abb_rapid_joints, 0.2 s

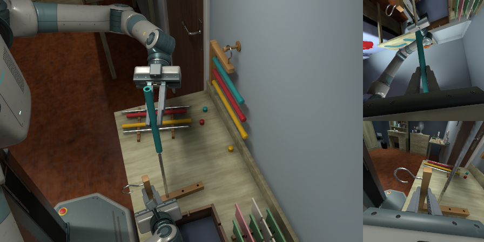R joints 2 44 -19 101 -75 74 -86, 410 -194 113, -9 89 -45, 99 10 0, 19. L joints 68 22 -73 106 -64 43 -46, 470 -184 428, -31 -90 -31, 95 -33 1, 18. Torso joints 855. Base. Camera 428 -739 1029, 14 66 -74, 96 -27 -6
T_ROB_R: MoveAbsJ [1.9,43.5,-19.5,101.2,-75.4,74.2,-85.7], vmax, fine, tool0;
T_ROB_R: g_MoveTo 19.3;
T_ROB_L: MoveAbsJ [67.7,21.6,-73.0,106.0,-64.2,42.9,-45.7], vmax, fine, tool0;
T_ROB_L: g_MoveTo 17.8;
Set_torso [854.9];
Set_base [0.0,0.0,0.0];

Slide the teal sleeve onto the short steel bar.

T_ROB_R: MoveAbsJ [1.9,43.5,-19.5,101.2,-75.5,74.3,-85.7], vmax, fine, tool0;
T_ROB_R: g_MoveTo 0.0;
T_ROB_L: MoveAbsJ [66.6,21.6,-73.3,105.7,-64.6,42.8,-46.7], vmax, fine, tool0;
T_ROB_L: g_MoveTo 0.0;
Set_base [-0.1,-0.1,0.0];
